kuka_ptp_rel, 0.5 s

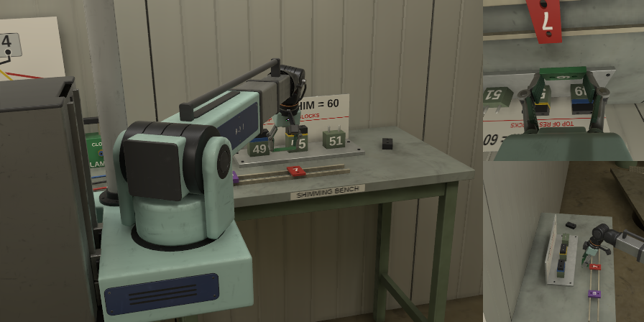R joints -57 90 128 106 10 -74 -33, 427 655 78, 0 32 -95, -100 2 1, 65. Torso joints 647. Base. Camera -3 -839 578, 18 93 -33, 98 -21 -4

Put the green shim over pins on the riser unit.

PTP_REL {A1 6.13, A2 0.68, A3 32.2, A4 32.9, A5 8.12, A6 4.48, A7 -8.23}
GRIP(55.4)
